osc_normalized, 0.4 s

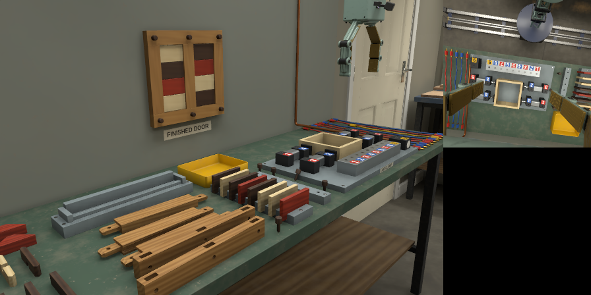R 666 -155 297, 0 0 -100, 0 100 0, 176. Base. Camera 88 1000 412, 70 -65 -28, -69 -73 -3

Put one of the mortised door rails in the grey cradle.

[0.000, 0.000, 0.000, 0.000, 0.000, 0.000, -1.00, 0.006, 0.666, -0.002]
